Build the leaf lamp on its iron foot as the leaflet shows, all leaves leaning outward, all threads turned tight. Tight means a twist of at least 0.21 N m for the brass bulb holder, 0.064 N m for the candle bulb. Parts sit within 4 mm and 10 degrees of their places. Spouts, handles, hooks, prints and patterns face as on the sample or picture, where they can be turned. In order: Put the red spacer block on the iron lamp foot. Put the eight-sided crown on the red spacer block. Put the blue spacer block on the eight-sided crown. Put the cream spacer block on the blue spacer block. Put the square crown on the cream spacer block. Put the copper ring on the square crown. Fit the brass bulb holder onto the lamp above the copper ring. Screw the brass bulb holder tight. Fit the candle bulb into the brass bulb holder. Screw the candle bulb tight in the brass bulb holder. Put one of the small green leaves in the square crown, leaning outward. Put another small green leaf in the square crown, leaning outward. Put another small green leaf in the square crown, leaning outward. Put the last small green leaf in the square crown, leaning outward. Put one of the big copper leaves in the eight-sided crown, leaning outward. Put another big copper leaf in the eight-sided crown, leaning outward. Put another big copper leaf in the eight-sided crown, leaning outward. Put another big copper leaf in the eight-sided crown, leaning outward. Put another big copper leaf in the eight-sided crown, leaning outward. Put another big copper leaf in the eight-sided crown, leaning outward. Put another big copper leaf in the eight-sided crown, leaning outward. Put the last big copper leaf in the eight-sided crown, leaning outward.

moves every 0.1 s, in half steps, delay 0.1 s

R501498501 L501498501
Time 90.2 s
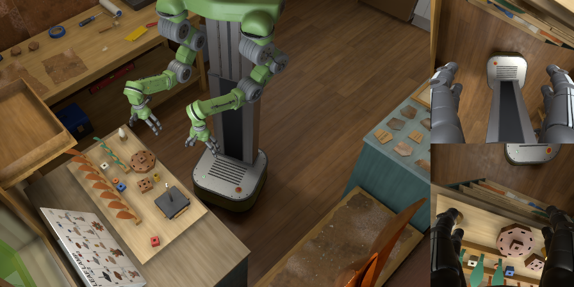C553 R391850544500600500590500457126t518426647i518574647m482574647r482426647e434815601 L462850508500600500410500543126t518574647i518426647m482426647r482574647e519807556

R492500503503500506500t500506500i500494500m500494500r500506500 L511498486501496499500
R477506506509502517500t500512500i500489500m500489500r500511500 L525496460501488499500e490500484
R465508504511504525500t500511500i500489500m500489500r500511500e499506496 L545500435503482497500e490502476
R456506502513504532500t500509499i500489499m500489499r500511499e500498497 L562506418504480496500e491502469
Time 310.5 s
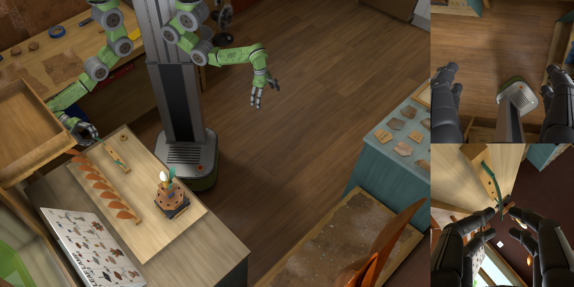C553 R327851528582537457556434550018t518483646i518517647m482518646r482482646e332804601 L539833569518598490430505429126t518574647i518426647m482426647r482574647e465796611

R500500503t500504500i500495500m500496500r500504500
Rt500504500i500495500m500496500r500504500
Rt500504500i500495500m500496500r500504500
Rt500504500i500495500m500496500r500504500
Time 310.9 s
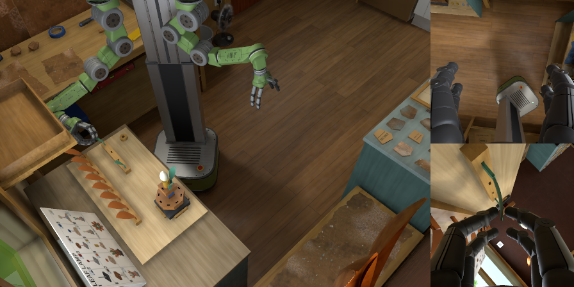C553 R327852528582537457556434550007t518488646i518511647m482513646r482487646e332804601 L539833569518598490430505429126t518574647i518426647m482426647r482574647e465796611

Rt500504500i500495500m500496500r500504500
Rt500504500i500495500m500496500r500504500
Rt500499500i500500499m500496500r500504500
Ri500500499m500496500r500505500
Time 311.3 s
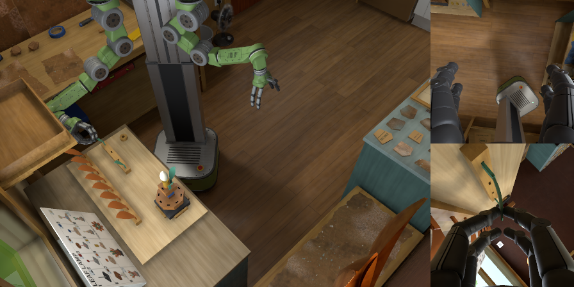C553 R327852528582537457556434550002t518491647i518508648m482509646r482491646e332804601 L539833569518598490430505429126t518574647i518426647m482426647r482574647e465796611

Rt500502499i500496499m500500499r500501500
Rt500511496i500484494m500489495r500511495
Rt500519491i500473486m500478487r500522487
Rt500523487i500467478m500471482r500529481
R500496503
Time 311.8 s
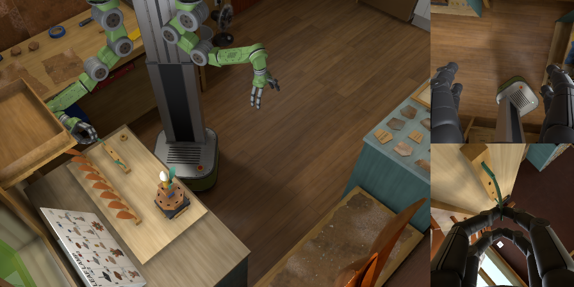C553 R327852528582537457556434550000t518492646i518506647m482505645r482495645e332804601 L539833569518598490430505429126t518574647i518426647m482426647r482574647e465796611

R500486503
R500474500
R500470500
R501472501
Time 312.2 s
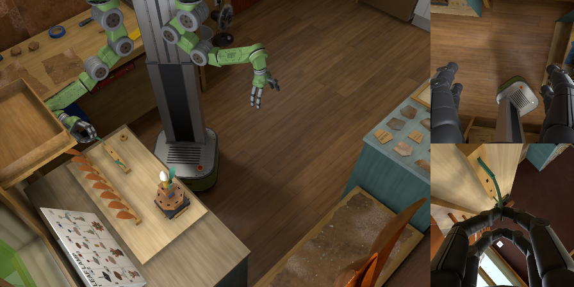C553 R327849528582537457556434550000t518492646i518506647m482505645r482495645e333803601 L539833569518598490430506429126t518574647i518426647m482426647r482574647e465796611

R504478504
R510482507500500500500
R521478515
R535474521501502499500
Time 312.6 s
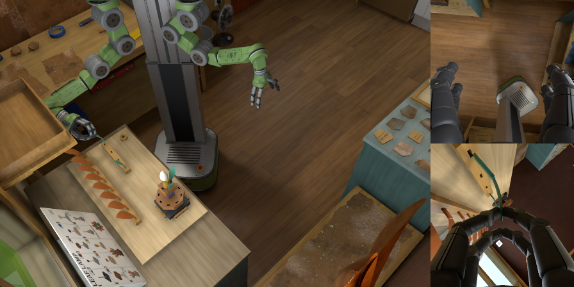C553 R328844529582537457556434550000t518492646i518506647m482505645r482495645e334802602 L539833569518598490430506429126t518574647i518426647m482426647r482574647e465796611

R550470507506510500500
R558470484511520500500
R562472452513526499500
R560476425513530499500
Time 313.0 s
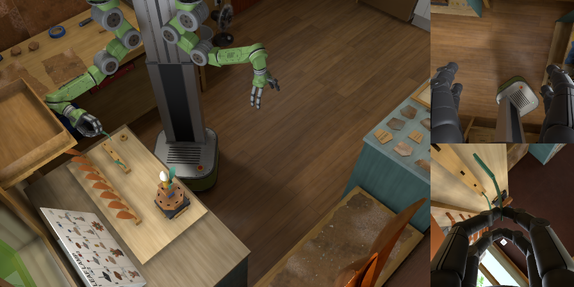C553 R338839528577540451561432540000t518492646i518506647m482505645r482495645e344801609 L539833569518598490430506429126t518574647i518426647m482426647r482574647e465796611

R559478409513530499500
R556476406514530500500
R558474408513530501500
R559472409511532500500
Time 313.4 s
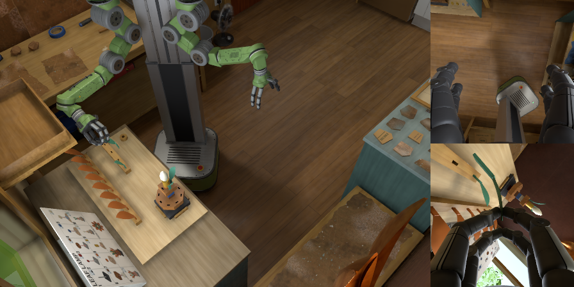C553 R350834509567546441567429520000t518492646i518506647m482505645r482495645e351802610 L539833569518598490430506429126t518574647i518426647m482426647r482574647e465796611

R565472412510534501500
R567470418510536501500e520484489 Le500502500
R570470426510538504500
R572470433509538506500
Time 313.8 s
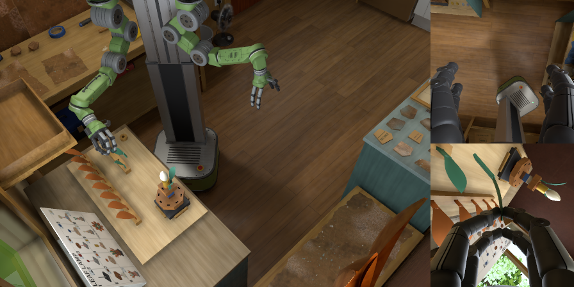C553 R363829491551551431570428498000t518492646i518506647m482505645r482495645e354801608 L539833569518598490430506429126t518574647i518426647m482426647r482574647e465796611

R573470443507540504500e524496484
R572470450506540503500e525496480
R572470456504540504500
R572468459503538506500
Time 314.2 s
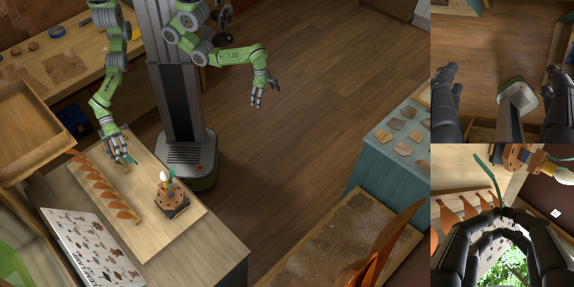C553 R377823479529557423568431475000t518492646i518506647m482505645r482495645e359799604 L539833569518598490430506429126t518574647i518426647m482426647r482574647e465797611

R573472463504538504500
R572472464504540504500
R569472464504540504500
R568472466503540506500
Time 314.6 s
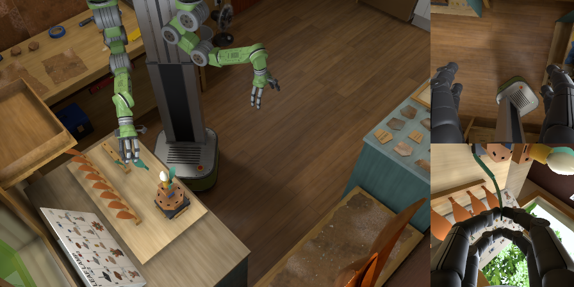C553 R391818470506560420561435456000t518492646i518506647m482505645r482495645e367794596 L539833569518598490430506429126t518574647i518426647m482426647r482574647e465797611

R566474467501540504500
R563476467501538504500
R558480470503536503500
R551484474501536501500
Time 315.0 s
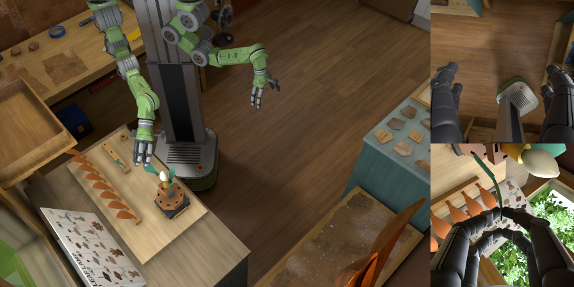C553 R404813463482561423549438439000t518492646i518506647m482505645r482495645e380787582 L539833569518598490430505429126t518574647i518426647m482426647r482574647e465797611

R535490481499530501500
R520492491497522500500
R504494499
R500496503
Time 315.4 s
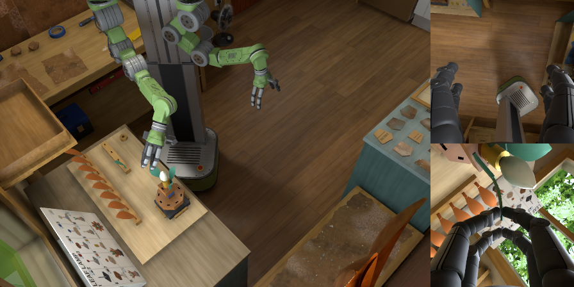C553 R411812459467560428538438431000t518492646i518506647m482505645r482495645e391779571 L540833569518598490430505429126t518574647i518426647m482426647r482574647e465797611

R497498503500500500500
R497498503
hold
hold
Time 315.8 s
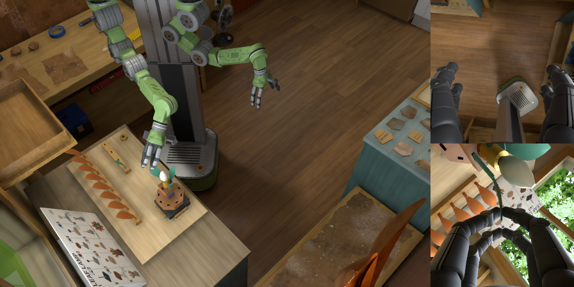C553 R411812459466560428537438431000t518492646i518506647m482505645r482495645e392778571 L539833569518598490430505429126t518574647i518426647m482426647r482574647e465797611

R499502501
R499506501499502499500
R494508500
R493508499
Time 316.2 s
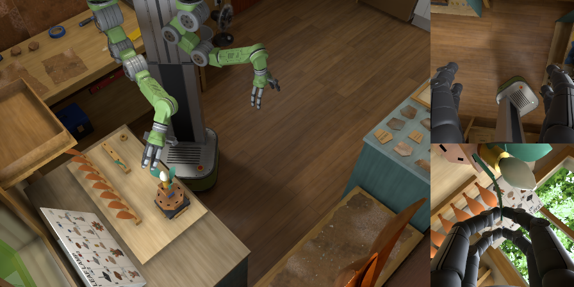C553 R411813459466560428537438431000t518492646i518506647m482505645r482495645e392778571 L539833569518598490430505429126t518574647i518426647m482426647r482574647e465797611

R492506497
R493502499
R496498501496500504500
R503498506492500509500
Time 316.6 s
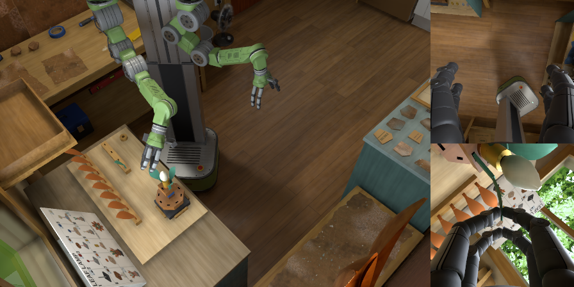C553 R410814458466560428537438431000t518492646i518506647m482505645r482495645e391779570 L539833569518598490430505429126t518574647i518426647m482426647r482574647e465797611

R513500515485500516500
R520502523480500523500
R523506525479500524500
R523504523479500521500t500521489i500467478
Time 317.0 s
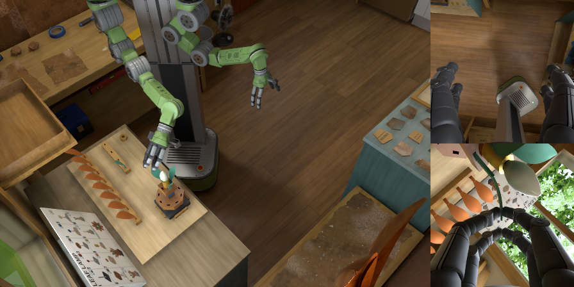C553 R413814461459547422545436438000t518492646i518506647m482505645r482495645e394783573 L539833569518598490430505429126t518574647i518426647m482426647r482574647e465797611

R513504515487500513500
R503502508
hold
hold
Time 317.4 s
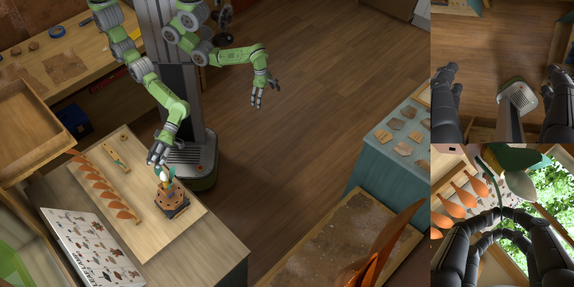C553 R415815463456538419550435443000t518492646i518506647m482505645r482495645e396786575 L539833569518598490430505429126t518574647i518426647m482426647r482574647e465797611

hold
R497510503
R500520503t500516492i500474485m500479488r500521488
R500518503t500506498i500491496m500492497r500508497
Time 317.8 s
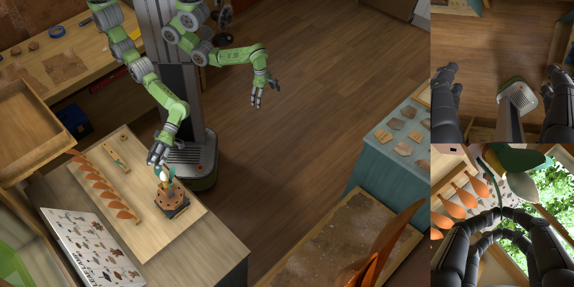C553 R415816463456538419549435442000t518492646i518506647m482505645r482495645e396786575 L539833569518598490430505429126t518574647i518426647m482426647r482574647e465797611

R499506501t500499500i500501500m500501500r500499500
Rt500499500i500501500m500501500r500499500
Rt500498499i500501499m500502499r500499499
Rt500498499i500501499m500502499r500498499
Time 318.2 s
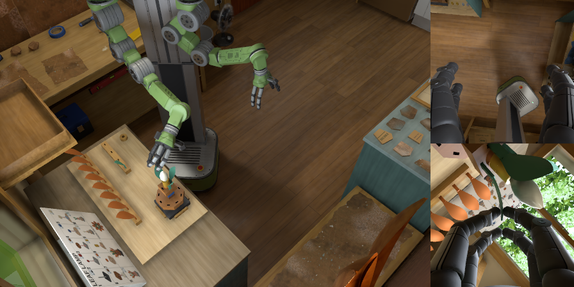C553 R415818463456538419549435443003t518490647i518509647m482507645r482493646e396787575 L539833569518598490430505429126t518574647i518426647m482426647r482574647e465797611

Rt500495500i500506499m500504500r500495500
Ri500507500m500505501r500495501
Ri500505500m500505501r500495501
Rm500504501
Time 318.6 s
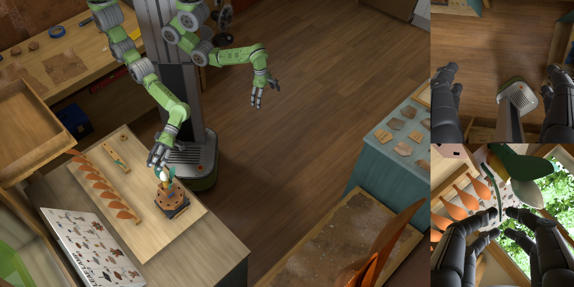C553 R415818463456538419549435443012t518486646i518514646m482511645r482488646e396787575 L539833569518598490430505429126t518574647i518426647m482426647r482574647e465797611

hold
hold
R500494511501498499500m500501501r500499500
R502488524503494494500
R496482535507486490500
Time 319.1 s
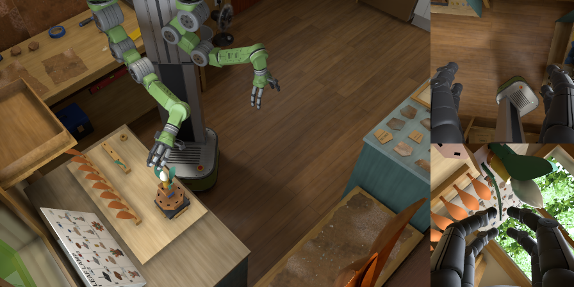C553 R416818464457539419550435443014t518485647i518515646m482514646r482486646e396787576 L539833569518598490430505429126t518574647i518426647m482426647r482574647e465797611

R486478542511482486500
R473478544514478483500
R466478543515476479500t500497500i500503500m500503500r500497500
R461480540515474479500t500493500i500507500m500507500r500492500
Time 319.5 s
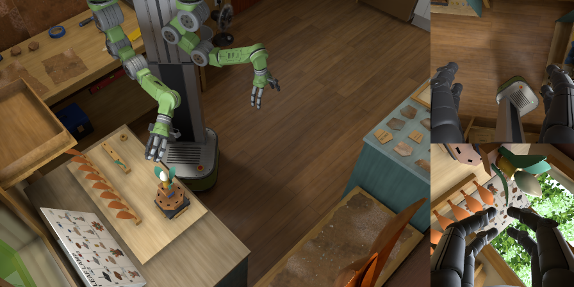C553 R413814472473549417551434444014t518485647i518515646m482515647r482486646e387790585 L539833569518598490430505429126t518574647i518426647m482426647r482574647e465797611

R459480536515476479500m500507500
R456484533517476480500
R458486528515474479500e452502531
R461490526514476480500e461512520 Le500500500
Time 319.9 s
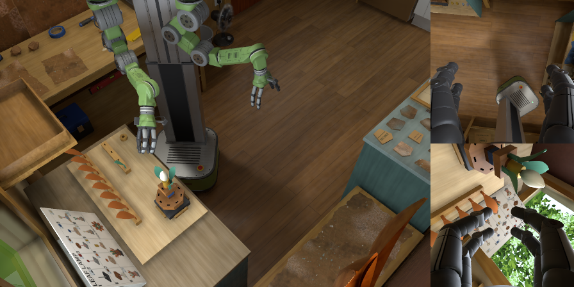C553 R406811479496561421550433446027t518478647i518521646m482521647r482478646e375790595 L539833569518598490430505429126t518574647i518426647m482426647r482574647e465797611

R465494521514478483500
R475498514511482486500
R484502507508486489500
hold
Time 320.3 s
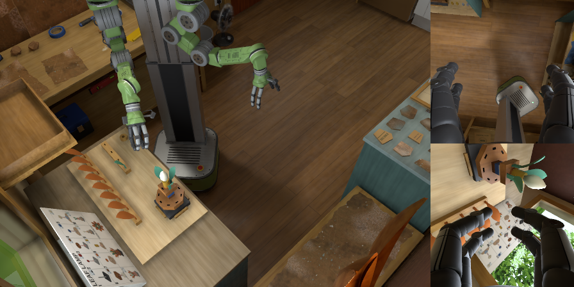C553 R400810483515567427550431447028t518478647i518522646m482522647r482478646e369792598 L539833569518598490430505429126t518574647i518426647m482426647r482574647e465797611

R497500503
hold
hold
R499500504
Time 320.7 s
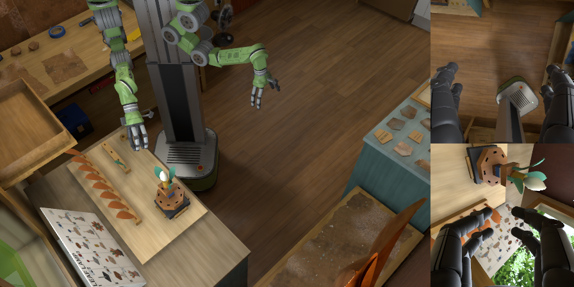C553 R400810483517567428550431448028t518478647i518522646m482522647r482478646e368791598 L539833569518598490430505429126t518574647i518426647m482426647r482574647e465797611

R497508503 L497506503
R497522503e501540493 L497522503e499520501
R497540503e501560493 L499540501e500540500
R499552501e501562496 L499552501e500552500
